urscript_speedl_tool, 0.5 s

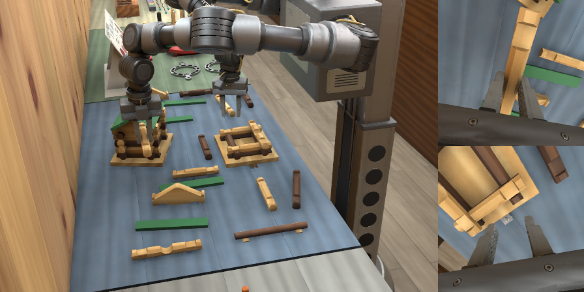R 10 743 1554, 0 100 -1, -98 0 19, 40. L -240 677 1269, -1 100 0, 98 1 22, 21. Base. Camera 838, -2 49 87, 100 4 0

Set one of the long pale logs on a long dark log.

speedl(in_tool([-0.195, 0.196, 0.006, 0.00, 0.00, 0.79]), a=5) # right
rq_move(163) # right
speedl(in_tool([0.097, 0.219, 0.026, 0.00, 0.00, 0.02]), a=5) # left
rq_move(255) # left
set_base([0.000, 0.000, 0.000])
